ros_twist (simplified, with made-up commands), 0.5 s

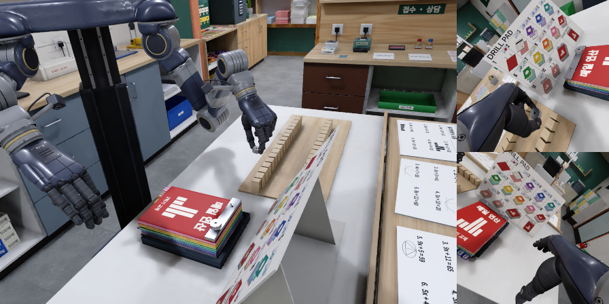R 605 -78 201, 1 0 -100, 73 69 0, 96, tips 15 -12 123, 21 106 124, 4 106 125, -13 107 122, -28 104 102. L 456 361 146, 1 2 -100, -98 -19 -1, 10, tips 15 -29 124, 15 -64 126, 7 -45 63, -10 -42 56, -22 -42 51. Base. Camera 1156 34 562, -83 29 -48, 36 93 -6

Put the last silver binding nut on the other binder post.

right_twist: {linear: {x: 0.000, y: -0.001, z: 0.000}, angular: {x: 0.00, y: 0.00, z: 0.00}}
right_gripper: {position: 0.096}
right_thumb: {thumb_x: 0.000, thumb_y: 0.000, thumb_z: 0.000}
right_index: {index_x: 0.000, index_y: 0.000, index_z: 0.000}
right_middle: {middle_x: 0.000, middle_y: 0.000, middle_z: 0.000}
right_ring: {ring_x: 0.000, ring_y: 0.000, ring_z: 0.000}
right_little: {little_x: 0.000, little_y: 0.000, little_z: 0.000}
left_twist: {linear: {x: 0.181, y: -0.195, z: -0.006}, angular: {x: -0.01, y: 0.03, z: -0.34}}
left_gripper: {position: 0.000}
left_thumb: {thumb_x: 0.000, thumb_y: 0.000, thumb_z: 0.000}
left_index: {index_x: 0.000, index_y: 0.000, index_z: 0.000}
left_middle: {middle_x: 0.000, middle_y: 0.000, middle_z: 0.000}
left_ring: {ring_x: 0.000, ring_y: 0.000, ring_z: 0.000}
left_little: {little_x: 0.000, little_y: 0.000, little_z: 0.000}
cmd_vel: {linear: {x: 0.000, y: 0.000}, angular: {z: 0.000}}
